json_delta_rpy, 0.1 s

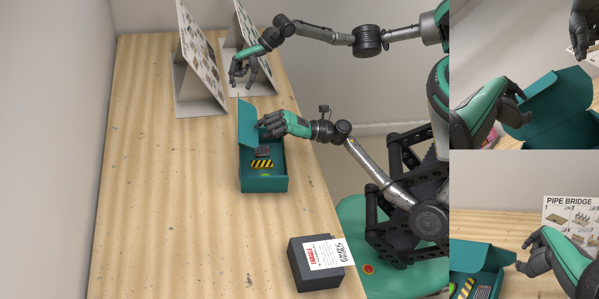R 671 9 195, -1 53 -85, 100 1 0, 17, tips 15 24 124, 15 69 125, 6 44 74, -10 40 66, -22 39 60. L 572 177 172, 83 17 -53, -52 -11 -85, 17, tips 15 -24 124, 15 -69 125, 7 -44 74, -9 -40 66, -22 -40 59. Base. Camera 499 1038 1001, 14 -67 -73, -97 -23 2

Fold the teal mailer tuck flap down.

{"right": {"position": {"x": -0.9, "y": -0.6, "z": 0.2}, "rotation": {"roll": 0.0, "pitch": 0.0, "yaw": -0.2}}, "left": {"position": {"x": -8.9, "y": -1.0, "z": 18.2}, "rotation": {"roll": -0.6, "pitch": 2.4, "yaw": 0.2}, "grip": 0.17}}
